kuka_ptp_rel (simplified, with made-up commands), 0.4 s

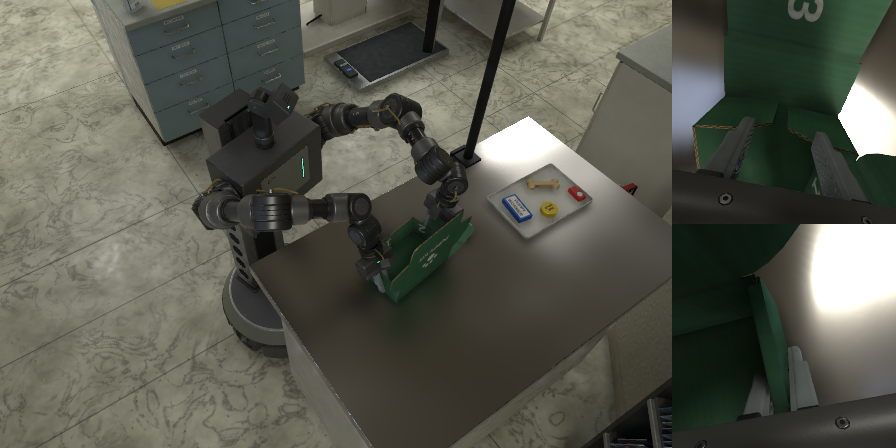R joints 131 4 -122 93 -62 12 5, 613 -84 21, 45 -6 -89, -14 -99 0, 10. L joints 129 4 -134 57 -71 61 42, 624 150 78, -2 -17 -99, 99 -15 0, 56. Torso joints 616. Base. Camera 1059 -792 1423, -40 45 -80, 75 66 -1

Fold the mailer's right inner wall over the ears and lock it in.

R: PTP_REL {A1 1.15, A2 -2.20, A3 -0.29, A4 -2.06, A5 -2.51, A6 2.66, A7 -0.19}
R: GRIP(24.9)
L: PTP_REL {A1 0.00, A2 0.41, A3 0.52, A4 0.55, A5 -0.07, A6 -0.58, A7 0.21}
L: GRIP(59.6)
